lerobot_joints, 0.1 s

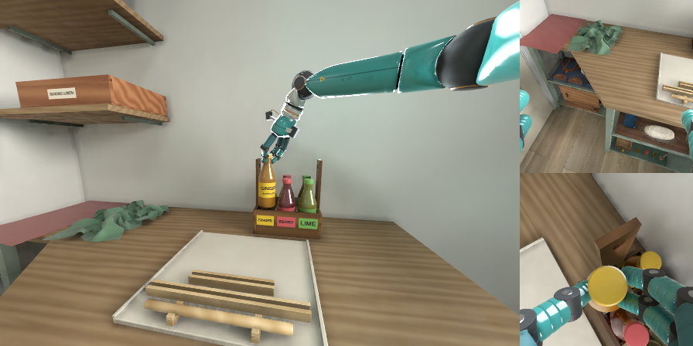R joints 79 80 -64 76 -86 62 -88, 614 -439 256, 51 9 -86, 22 -98 2, 18, tips 0 -18 145, 12 19 147, -12 16 146. L joints 22 71 27 131 -91 78 -79, 416 295 374, 70 -45 -56, -55 -83 -3, 126, tips 0 75 145, 12 -74 147, -12 -74 147. Torso joints 485. Base. Head -39 9. Camera 181 -58 300, 77 -61 -16, -62 -78 0
{"right_j1.pos": 79.0, "right_j2.pos": 80.3, "right_j3.pos": -63.9, "right_j4.pos": 76.4, "right_j5.pos": -86.0, "right_j6.pos": 62.5, "right_j7.pos": -87.9, "right_grip.pos": 15, "right_thumb_x.pos": 0.0, "right_thumb_y.pos": -18.0, "right_thumb_z.pos": 144.6, "right_index_x.pos": 11.5, "right_index_y.pos": 19.4, "right_index_z.pos": 146.6, "right_middle_x.pos": -11.5, "right_middle_y.pos": 15.6, "right_middle_z.pos": 145.7, "left_j1.pos": 21.6, "left_j2.pos": 71.0, "left_j3.pos": 26.9, "left_j4.pos": 130.6, "left_j5.pos": -91.4, "left_j6.pos": 78.1, "left_j7.pos": -78.9, "left_grip.pos": 100, "left_thumb_x.pos": 0.0, "left_thumb_y.pos": 75.1, "left_thumb_z.pos": 145.4, "left_index_x.pos": 11.5, "left_index_y.pos": -74.1, "left_index_z.pos": 146.5, "left_middle_x.pos": -11.5, "left_middle_y.pos": -74.1, "left_middle_z.pos": 146.5, "t1.pos": 485.4, "forward.pos": 0.0, "left.pos": 0.0, "turn_left.pos": 0.0, "pan.pos": -38.5, "tilt.pos": 9.3}

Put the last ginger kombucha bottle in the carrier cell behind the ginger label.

{"right_j1.pos": 77.1, "right_j2.pos": 80.2, "right_j3.pos": -64.2, "right_j4.pos": 77.3, "right_j5.pos": -87.0, "right_j6.pos": 59.9, "right_j7.pos": -87.3, "right_grip.pos": 3, "right_thumb_x.pos": 0.0, "right_thumb_y.pos": 3.5, "right_thumb_z.pos": 134.7, "right_index_x.pos": 11.5, "right_index_y.pos": -0.4, "right_index_z.pos": 139.1, "right_middle_x.pos": -11.5, "right_middle_y.pos": 2.7, "right_middle_z.pos": 141.2, "left_j1.pos": 21.5, "left_j2.pos": 71.0, "left_j3.pos": 27.0, "left_j4.pos": 130.6, "left_j5.pos": -91.3, "left_j6.pos": 78.1, "left_j7.pos": -79.0, "left_grip.pos": 100, "left_thumb_x.pos": 0.0, "left_thumb_y.pos": 75.2, "left_thumb_z.pos": 145.4, "left_index_x.pos": 11.5, "left_index_y.pos": -74.1, "left_index_z.pos": 146.5, "left_middle_x.pos": -11.5, "left_middle_y.pos": -74.1, "left_middle_z.pos": 146.5, "t1.pos": 485.6, "forward.pos": 0.2, "left.pos": 0.1, "turn_left.pos": 0.0, "pan.pos": -38.4, "tilt.pos": 9.4}
